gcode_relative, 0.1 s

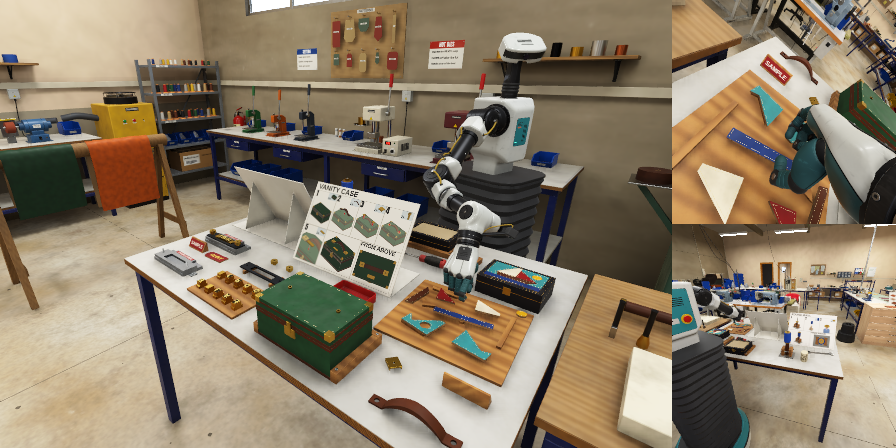R 402 -708 900, 6 3 -100, 39 -92 0, 16, tips 17 25 106, 17 69 107, 6 44 74, -10 40 66, -21 39 60. Base. Camera 917 -1479 1457, -77 52 -37, 56 83 0

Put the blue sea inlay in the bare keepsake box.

G91 G1 X-1.2 Y-0.3 Z0.3 A0.0 B0.0 C0.0 S16.1
M100 (base) 3.7 1.6 0.0
